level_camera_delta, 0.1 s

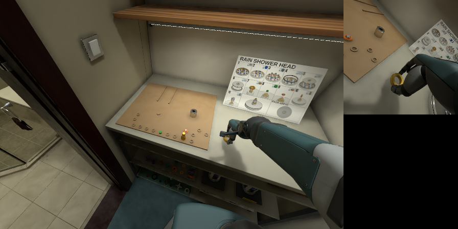R 264 518 358, -1 100 0, 23 0 97, 22, tips 15 22 124, 15 72 125, 6 44 63. Base. Camera 581, 0 71 70, 100 0 0

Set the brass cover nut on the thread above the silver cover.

R559491494500516499485t501516497i501485497m500500500 B500500500
